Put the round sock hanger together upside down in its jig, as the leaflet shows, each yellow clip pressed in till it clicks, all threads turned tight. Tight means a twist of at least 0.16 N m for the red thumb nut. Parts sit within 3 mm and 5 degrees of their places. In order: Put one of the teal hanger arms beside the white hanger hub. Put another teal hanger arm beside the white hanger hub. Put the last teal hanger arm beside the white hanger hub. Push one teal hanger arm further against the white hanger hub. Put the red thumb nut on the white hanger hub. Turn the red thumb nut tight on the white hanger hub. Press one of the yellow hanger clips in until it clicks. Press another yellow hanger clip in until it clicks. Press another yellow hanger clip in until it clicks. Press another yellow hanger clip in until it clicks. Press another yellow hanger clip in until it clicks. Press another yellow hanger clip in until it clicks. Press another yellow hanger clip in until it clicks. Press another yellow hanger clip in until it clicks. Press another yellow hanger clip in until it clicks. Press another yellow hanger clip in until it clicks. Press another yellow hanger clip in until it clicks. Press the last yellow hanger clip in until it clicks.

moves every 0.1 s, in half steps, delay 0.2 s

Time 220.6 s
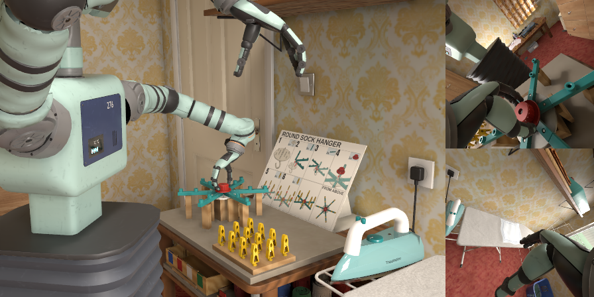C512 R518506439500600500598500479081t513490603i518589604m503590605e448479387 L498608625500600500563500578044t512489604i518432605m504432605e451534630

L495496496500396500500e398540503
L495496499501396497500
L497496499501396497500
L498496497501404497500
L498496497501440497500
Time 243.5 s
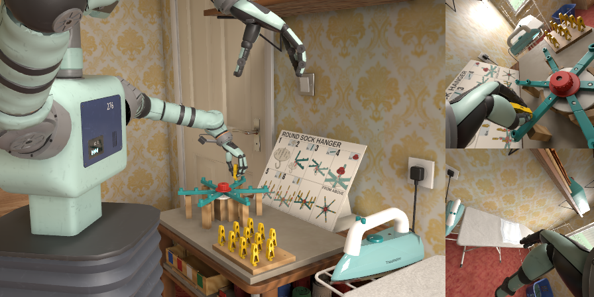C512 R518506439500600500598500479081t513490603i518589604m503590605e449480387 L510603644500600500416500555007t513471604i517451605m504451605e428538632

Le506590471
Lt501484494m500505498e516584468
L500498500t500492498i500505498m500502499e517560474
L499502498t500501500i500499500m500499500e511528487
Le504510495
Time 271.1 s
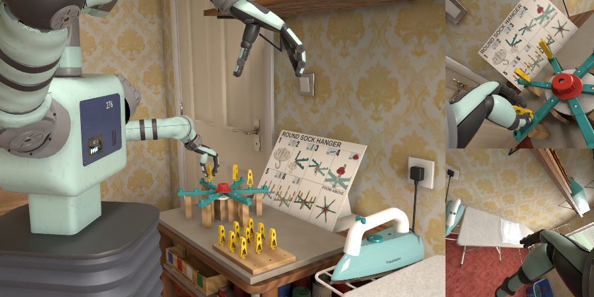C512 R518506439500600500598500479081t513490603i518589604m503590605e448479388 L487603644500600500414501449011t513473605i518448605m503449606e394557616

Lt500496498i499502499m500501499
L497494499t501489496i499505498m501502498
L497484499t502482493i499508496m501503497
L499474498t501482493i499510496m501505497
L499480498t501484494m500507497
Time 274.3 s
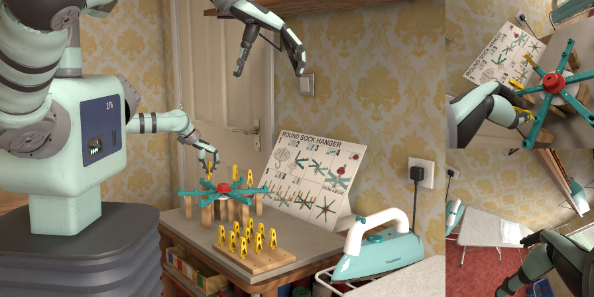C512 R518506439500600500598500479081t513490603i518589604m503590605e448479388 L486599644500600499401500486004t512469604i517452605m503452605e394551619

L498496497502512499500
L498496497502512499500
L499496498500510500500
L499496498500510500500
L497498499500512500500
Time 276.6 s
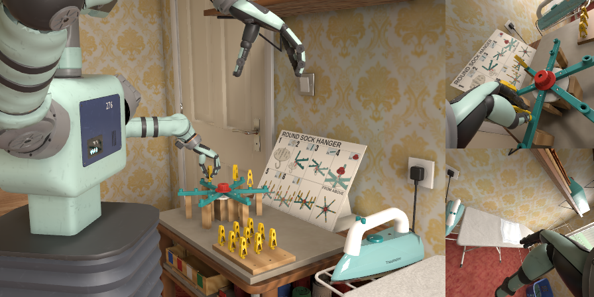C512 R518506439500600500598500479081t513490603i518589604m503590605e448479388 L487604643501600500400501500004t512469604i517454604m503452604e396553619

L499512503
L499498503
L499486503i500502499m500508496
L499488503
Lt500488496
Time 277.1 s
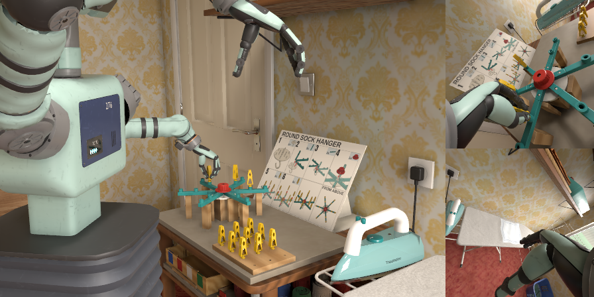C512 R518506439500600500598500479081t513490603i518589604m503590605e448479388 L487604643500600500400500500002t513468604i518455604m503451605e396554619

Lt500487495m501509496
L497492499
Lt500486495i499504499m502510496
hold
Lt500489496i499504499m501508497
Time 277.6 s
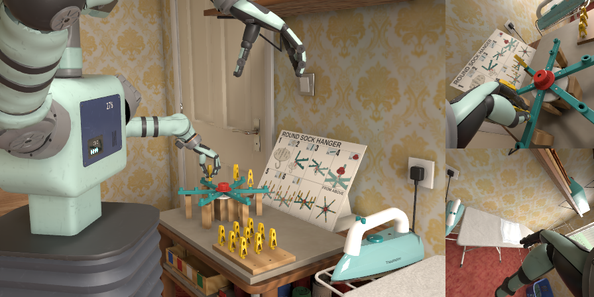C512 R518506439500600500598500479081t513490603i518589604m503590605e448479388 L487603643500600500400500500002t513468604i518455604m503451605e396553619

L497498499t500496499i500501499m500503499
L497502499t500501500i500500499m499500500
L497502499t500501500i500499500m499499500
L499494498t500501499i500498500m499498499
L499472498t500502499i500497500m499498499
L501448497t500507499i501493500m500494499e494478506
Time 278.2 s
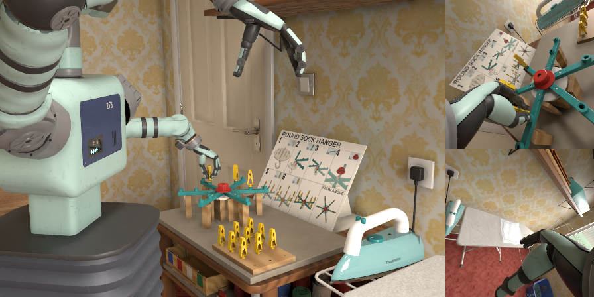C512 R518506439500600500598500479081t513490603i518589604m503590605e448479388 L487604643500600500400500500005t513470605i518454604m503450606e396553619

L505426485500506500500t499508500i500492501m501495500e500488504
L512414468500514500500e508494507
L522422446500518500500t500503501e516492512
L533436426500522500500e522482518
L539448415500524500500i499499500e529474523
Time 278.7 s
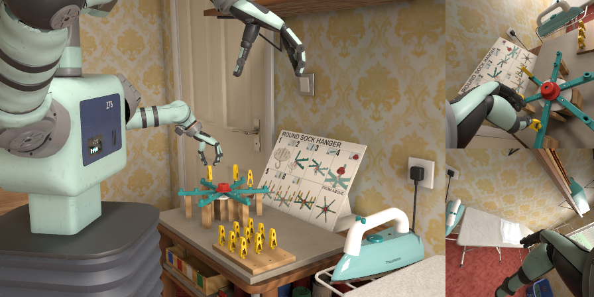C512 R518506440500600500598500479081t513490603i518589604m503590605e448479388 L488590640500600500400500505020t513477604i518445605m503444605e396550620

L539456411500522500500e536474523
L540466408500522500500i500499500
L541472407497524499500
L542476404497524499500
L544482403499522498500
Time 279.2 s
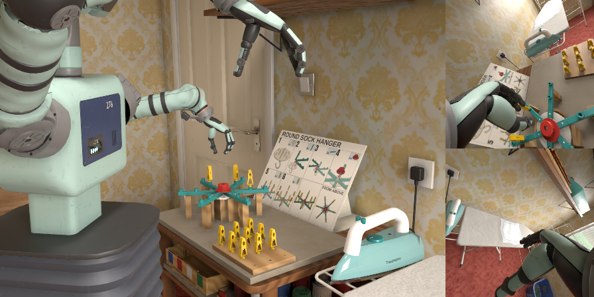C512 R518506439500600500598500479081t513490603i518589604m503590605e448479388 L498577617500600501403500525022t513478605i518444605m503444605e405544626

L542488404499522498500
L541494403497522499500
L543500402497524499500
L544508403499524498500
L542516404499522498500
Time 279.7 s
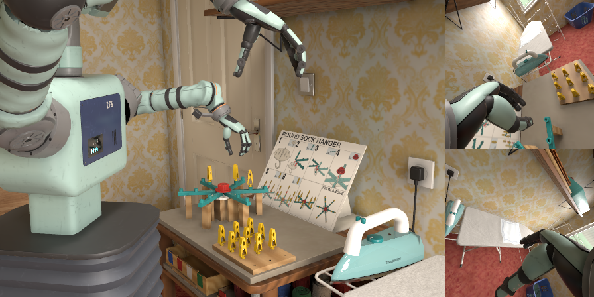C512 R518506439500600500598500479081t513490603i518589604m503590605e448479388 L510573591500600500411500545022t513478605i518443605m503444605e423537631

L539524406499522498500e602460493
Re499502498 L537534412499522498500e597482484
Re500500500 L537542419497522499500e588536480
L534554427497522499500
L530568432499524498500
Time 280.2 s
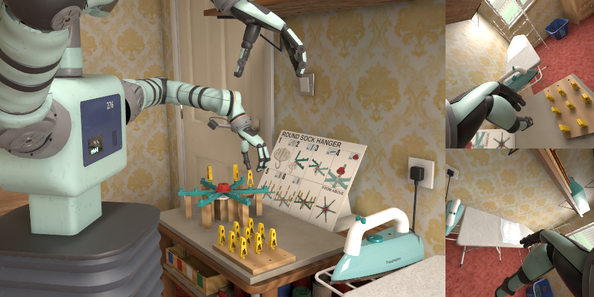C512 R518506439500600500598500479081t513490603i518589604m503590605e448479388 L522580566500600501423499563022t513478605i518443605m503444605e451527630

L524580440499524498500
L516588452499522498500
L511594466499522498500
L506594478499522498500
L503580489499514498500
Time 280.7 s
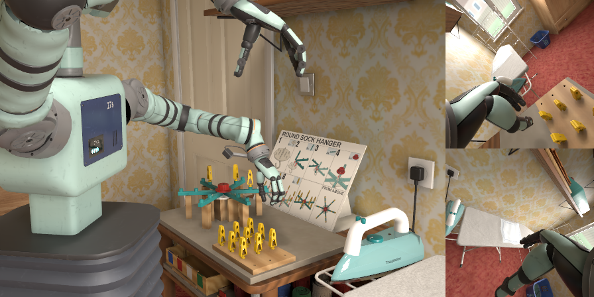C512 R518506439500600500598500479081t513490603i518589604m503590605e448479388 L530600549499600501438499578022t513478605i518443605m503444605e466551621

L498566497499508498500
L497552499e490538483
L497538499
L497520499
hold
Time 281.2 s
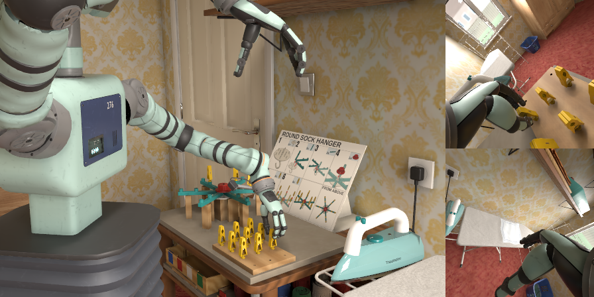C512 R518506439500600500598500479081t513490603i518589604m503590605e448479388 L531622546500600500448500586022t513478605i518443605m503444605e466565614

hold
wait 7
L498498501
hold
hold
L497498499t500497500i500502500m500502500
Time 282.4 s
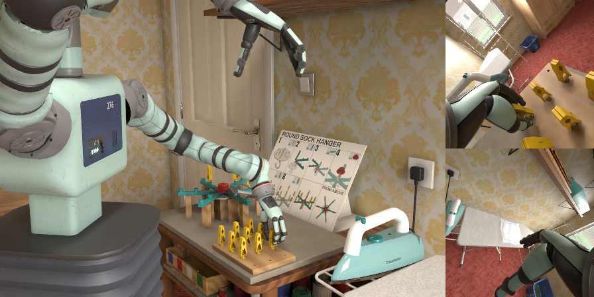C512 R518506439500600500598500479081t513490603i518589604m503590605e448479388 L531625546500600500448500585022t513478605i518443605m503444605e465567613

L497500499t500494500i500504500m500504500
hold
Lt500495500i500504500m500504500
L499496498t500495500i500504500m500504500
Lt500495500i500504500m500504500
Lt499500500i500501500m500504500
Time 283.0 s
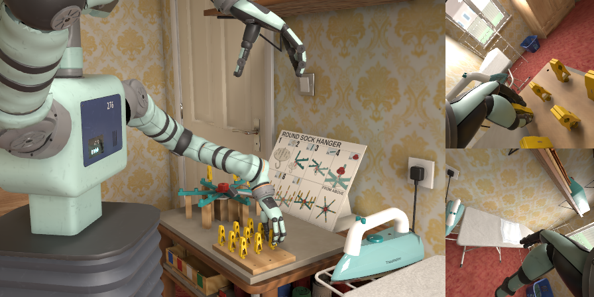C512 R518506439500600500598500479081t513490603i518589604m503590605e448479388 L531625546500600500448500585012t513473605i518447605m503448605e465567613

L497494499t500493498i499503499m500501500
L501478502502496499500t501486495i499507497m501502498
L507462505502490499500t502481492i499511496m501504497
L512456516500480500500m500505497
L515456531500470500500i500511496m500507498
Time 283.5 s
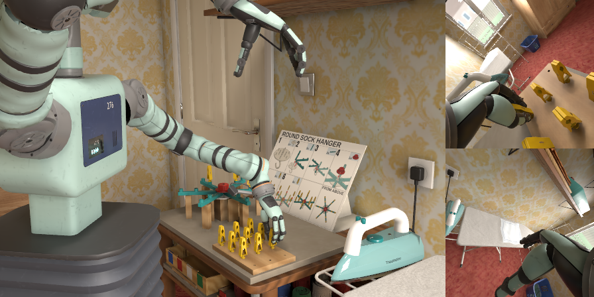C512 R518506439500600500598500479081t513490603i518589604m503590605e448479388 L531623547500600500447500585008t513470605i517450605m503450605e465566613

L510458538500464500500t501484494i500512496
L504460544500464500500
L500462548500464500500
L494466550500464500500
L489468550500464500500
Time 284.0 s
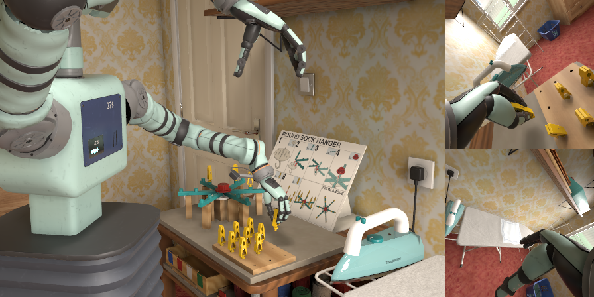C512 R518506439500600500598500479081t513490603i518589604m503590605e448479388 L534612555500600500426500567007t513469604i518450605m503450605e463559619

L489468550500464500500e468476521
L488472551500466500500e468480516
L484472553502466499500
L481474552502464499500
L480476550500464500500
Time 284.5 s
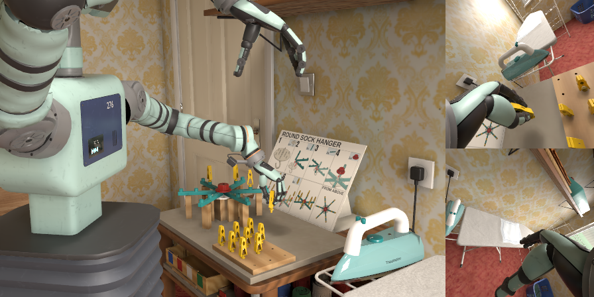C512 R518506439500600500598500479081t513490603i518589604m503590605e448479388 L533604570500600500407500538007t513470604i518450605m503450605e454551625

L480476550500464500500
L479478551501464502500
L477480552503464501500
L474482552503464501500
L471484551500464500500
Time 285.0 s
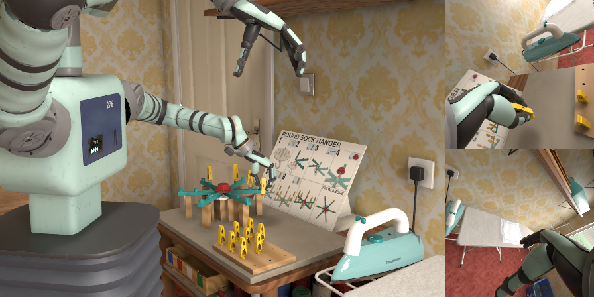C512 R518506439500600500598500479081t513490603i518589604m503590605e448479388 L528598584500600499400500504007t513470604i518450605m503450605e445543629

L469486550500464500500
L465490548503464501500
L461496545503464501500
L458504535501466502500
L458514527501468502500
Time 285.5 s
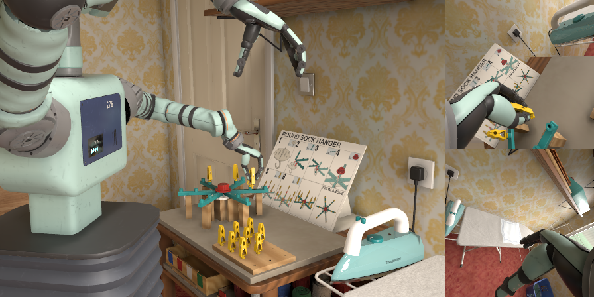C512 R518506439500600500598500479081t513490603i518589604m503590605e448479388 L520594599500600500405500469007t513470604i518450605m503450605e435539631

L469520513503476501500
L480520502503486501500
L490510499500494500500t503483494i499510496m500507496
hold
hold
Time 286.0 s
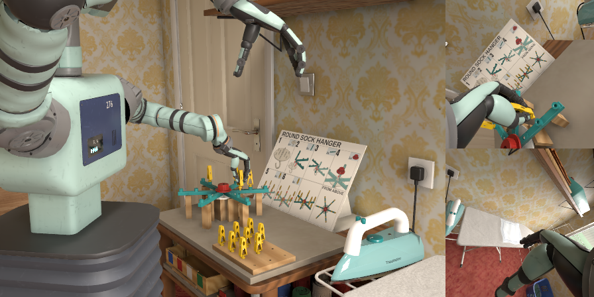C512 R518506439500600500598500479081t513490603i518589604m503590605e448479388 L512598605500600500416500446007t513470604i518450605m503450605e428543631

hold
hold
hold
hold
L495496499500496500500
L492498498500492500500t501483493m501505498
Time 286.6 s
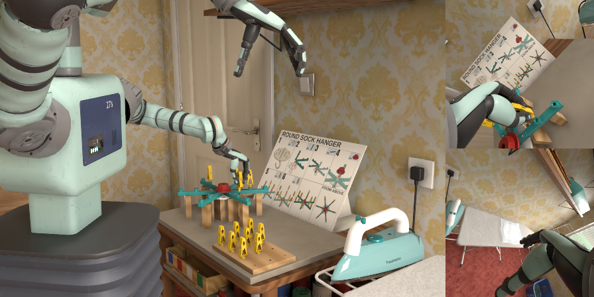C512 R518506439500600500598500479081t513490603i518589604m503590605e448479388 L512599605500600500416500446006t514470605i518450605m503451604e428543630

L492502498500492500500
L494504497500494500500
L495508499
L497514499
L497516499
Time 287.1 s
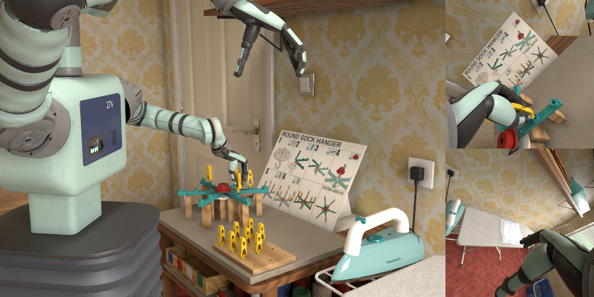C512 R518506439500600500598500479081t513490603i518589604m503590605e448479388 L510600605500600500419500441007t514470604i518450605m504451605e428544630

L497518499
L497518499
L497522499
hold
L498512501
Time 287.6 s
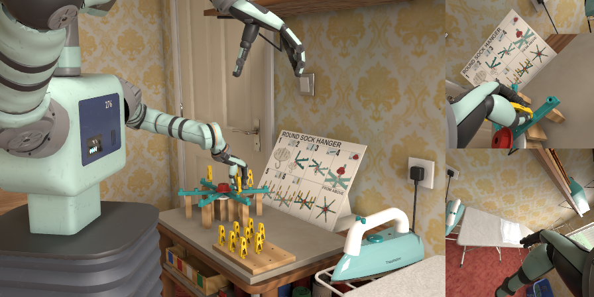C512 R517506439500600500598500479081t513490603i518589604m503590605e448479388 L510604605500600500419501441006t513469604i518450605m504451604e428547629

L498500501
L498488501
L498488501
hold
hold
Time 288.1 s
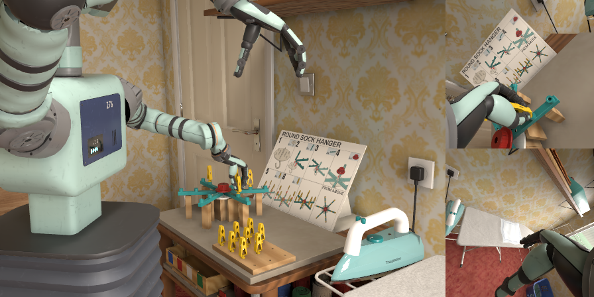C512 R518506439500600500598500479081t513490603i518589604m503590605e448479388 L510604605500600500419500441007t513469604i518450605m504450605e428547630

L496496498t501480492i499513495m500506497
L497500499t502473487i499517492m500509496
L499500498500504500500i499518492
L499498498500512500500t503473487
L497496499502516499500t502472486
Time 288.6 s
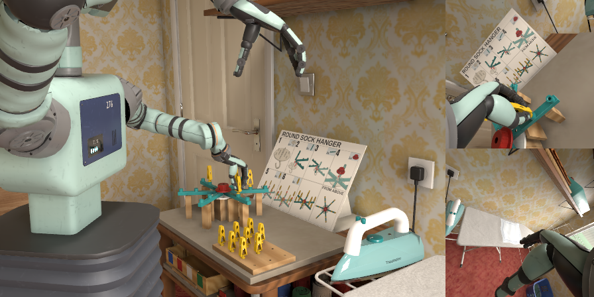C512 R518506439500600500598500479081t513490603i518589604m503590605e448479388 L510604605500600500419500442006t514469604i520450605m504451605e428547630

L496496500502518499500i494509496m501513494
L496496500500514500500m501514493
L497498502500510500500
Lt505477488i496512494m501516492
hold
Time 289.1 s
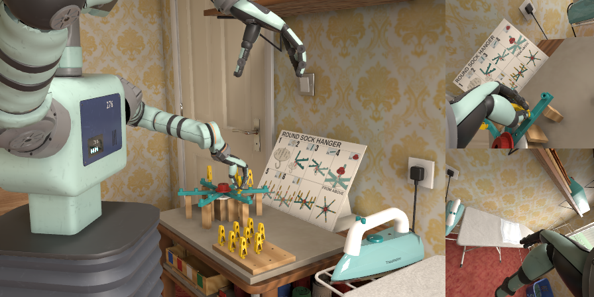C512 R518506439500600500598500479081t513490603i518589604m503590605e448479388 L511604604500600500412500453001t512465603i520455604m502448606e426545630

hold
L492500509501500502500
hold
hold
Li501511495m505517491
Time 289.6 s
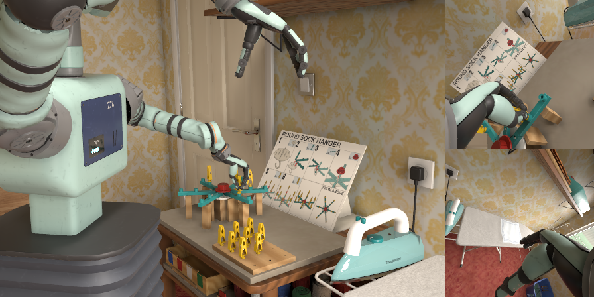C512 R518507438500600500598500479081t513490603i518589604m503590605e448479387 L511604603500600500411500455000t511465603i516455603m499449605e426544630

L493500511t505476487i501514493m505512495
Lt504481491i500510495m504510496
L494498506t500494498i499503499m501503499
L496496505t499501500i499500500m499500500
L496496505t499501500i499499500m499500500
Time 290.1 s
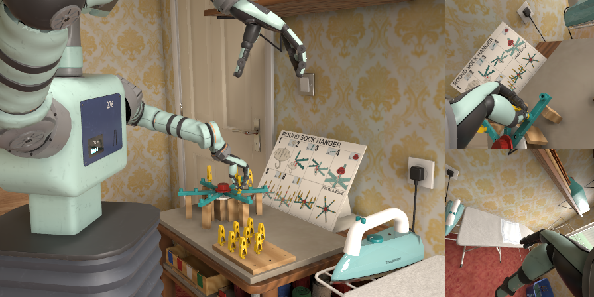C512 R518506439500600500598500479081t513490603i518589604m503590605e448479387 L511603604500600500411500455001t512465603i517455604m501448606e425544630

Lt500502500i499498500m499499499
Lt500502500i499497500m499499499
L496498505500498500500t500507500i499493500m499495499
L497496506500492500500t501512501i499485501m500492499
L498496508500486500500t501511501i500483501m502493500
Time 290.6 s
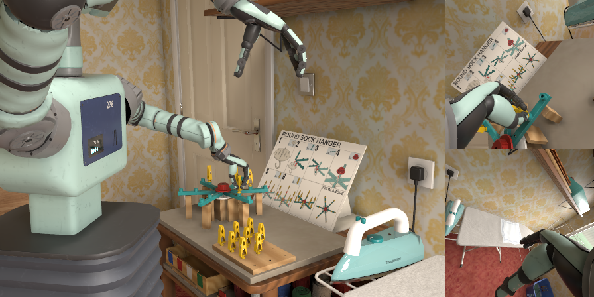C512 R518506439500600500598500479081t513490603i518589604m503590605e448479388 L511603604500600500411500455006t511468603i517453604m499445605e426544630

L500496507500482500500t501508501i501484501m503498500
L500494504500480500500i501495501m503501501
L501494502503480501500t501502500i501503501m503502500
L500494500503480501500i501506500
L500492500500484500500
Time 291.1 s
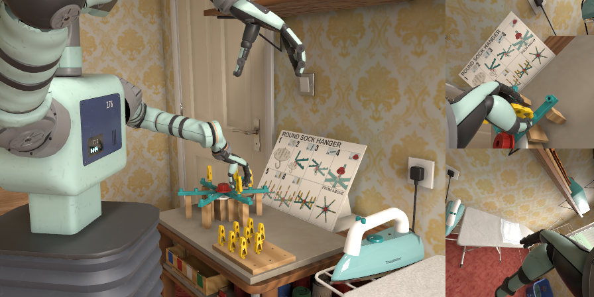C512 R518506440500600500598500479081t513490603i518589604m503590605e448479388 L511603605500600500419500442030t512480604i517435605m502439606e428546630

L500494500500488500500i500502500
L498496501
L498496501500498500500
L497496499
hold
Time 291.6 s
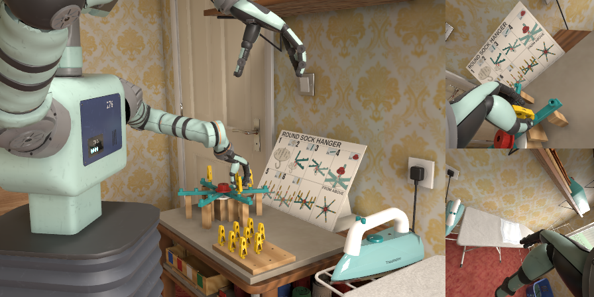C512 R518506439500600500598500479081t513490603i518589604m503590605e448479388 L512602606500600500426500433028t513481604i518440605m503440605e431548629

hold
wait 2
L498498497t500498500i500503500m500503500
L497500495t500496500i500505500m500505500
L498500497i500505500m500505500
Lt500496500i500505500m500505500
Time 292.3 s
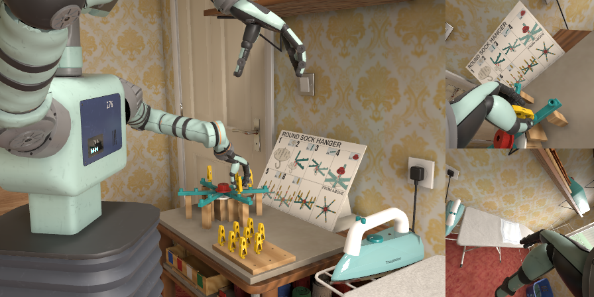C512 R518506439500600500598500479081t513490603i518589604m503590605e448479388 L512602605500600500426500433025t513480604i518442605m503442605e431548629

Lt500497500i500505500m500505500
Lt500497500i500506500m500505500
Lt500497500i500506500m500505500
Lt500496500i500506500m500505500
Lt500496500i500505500m500505500
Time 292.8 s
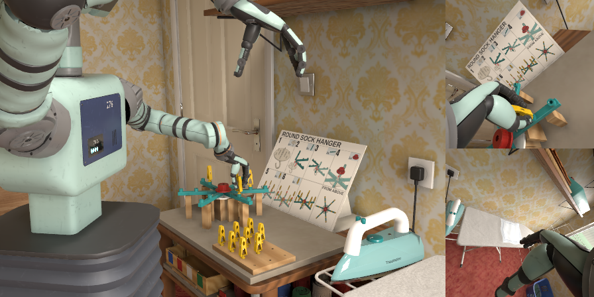C512 R518506439500600500598500479081t513490603i518589604m503590605e448479388 L512603605500600500426500433012t513475604i518450606m504449605e431548629

Lt500499500i500503499m500501500
Lt501490497i499508497m500502498
Lt502481493i499513494m500505497
Lt503476490i499516493m500507496
Li499516492
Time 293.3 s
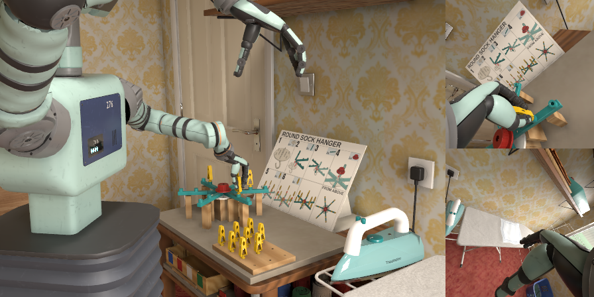C512 R518506439500600500598500479081t513490603i518589604m503590605e448479388 L512603605500600500426500433008t513473605i518453606m503452605e431548629

Lt502476490i497516492m501508496
L497496499500494500500t503479491i497510495m501512494
L497498502500488500500t504482492m501513494
L495498503500484500500
L497496502500482500500t501488496i499504499m502510496
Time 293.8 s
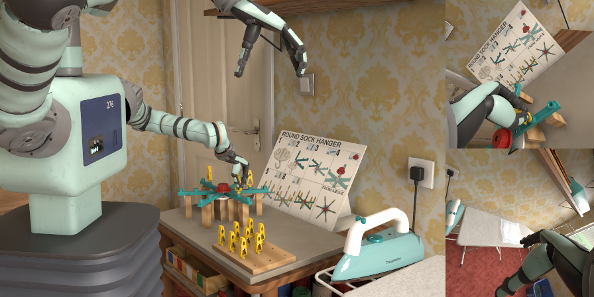C512 R518506439500600500598500479081t513490603i518589604m503590605e448479388 L512603605500600500428500431000t512468603i517459603m502451605e432549629

L497496499500486500500t500487495i498505498
L497498499500490500500t499488496i498505498
L497498499t500486494i499507497m501510495
Lt500483493i499508496m501511494
Lt501481492i499509496m501512494
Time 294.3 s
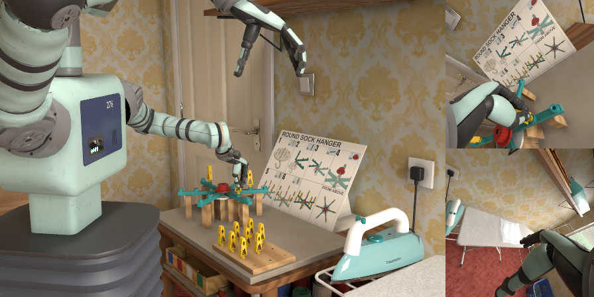C512 R518506439500600500598500479081t513490603i518589604m503590605e448479388 L512603605500600500437500422000t514468603i518459604m503452606e434551628

hold
hold
Lt500482492m503512494
hold
hold
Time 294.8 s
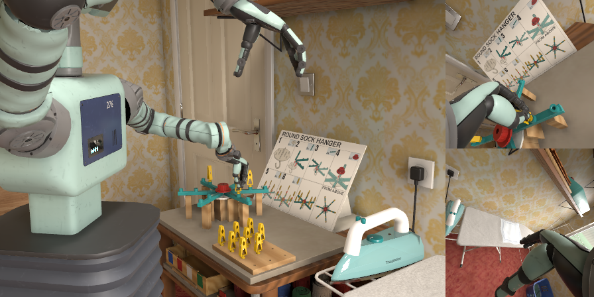C512 R518506439500600500598500479081t513490603i518589604m503590605e448479388 L512603605500600500437500422000t514467603i518459604m501453605e435551628

L497498499500508500500
L497498499500516500500
L497498499500524500500
L497498499500530500500
L496498500502532499500
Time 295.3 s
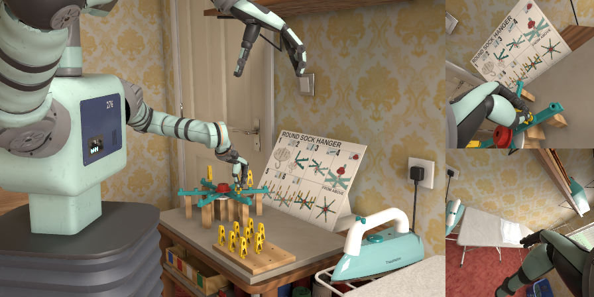C512 R518506439500600500598500479081t513490603i518589604m503590605e448479388 L512602605500600500431500428000t514468603i518460604m504452606e433550629

L496498500500534500500i499507496m500513492
L496498500500534500500
L497498499499534498500
L497498499499534498500
L496498500500534500500
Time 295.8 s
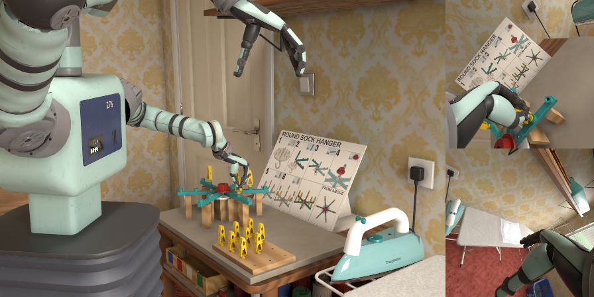C512 R518506439500600500598500479081t513490603i518589604m503590605e448479388 L512603605500600500412500453000t514468603i519460604m504452606e427545630

L497496502500534500500t499482491i498506497m500514492
L498498501500532500500
L497498499500532500500e499468505
L497498502500530500500
L497496502500522500500
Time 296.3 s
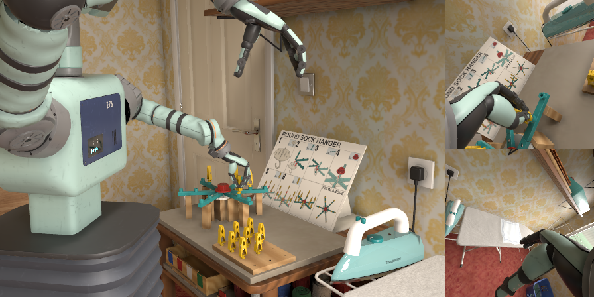C512 R518506439500600500598500479081t513490603i518589604m503590605e448479388 L512603604500600500402500482000t513468603i518460604m504452606e424539631

L497496502500514500500
L497498502500508500500
hold
Lt501482492i499505498m500515491
hold
